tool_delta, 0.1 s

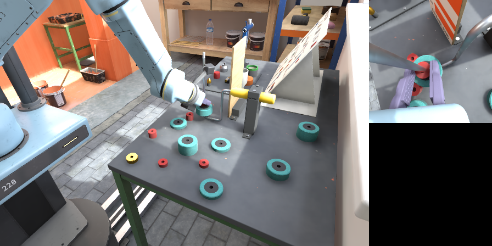R 50 379 645, 55 63 55, 70 0 -71, 25. Camera 452, -3 58 81, 100 5 0

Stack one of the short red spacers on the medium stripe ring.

R496500502500500500475
